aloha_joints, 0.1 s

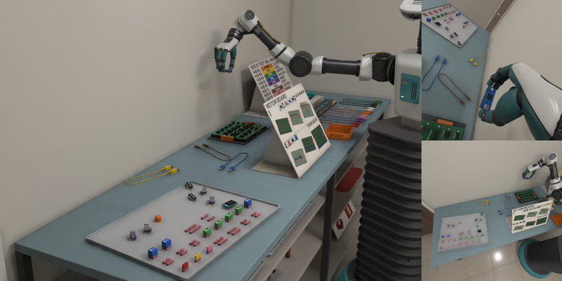R joints 87 49 49 51 -104 -41, 536 -594 325, 16 8 -98, 92 34 17, 49, tips 16 14 125, 24 78 126, 7 78 125, -10 41 61, -21 41 55. Torso joints 280. Base. Camera 1746 1201 722, -51 -80 -31, -85 53 0
[1.512, 0.861, 0.862, 0.896, -1.813, -0.721, 0.51, 0.016, 0.014, 0.125, 0.024, 0.078, 0.126, 0.007, 0.078, 0.125, -0.010, 0.041, 0.061, -0.021, 0.041, 0.055, 0.280, 0.000, 0.000, 0.000]

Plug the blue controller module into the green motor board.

[1.512, 0.859, 0.864, 0.895, -1.814, -0.720, 0.36, 0.016, 0.019, 0.124, 0.024, 0.076, 0.125, 0.007, 0.076, 0.125, -0.010, 0.041, 0.060, -0.021, 0.041, 0.055, 0.280, -0.010, -0.006, 0.001]
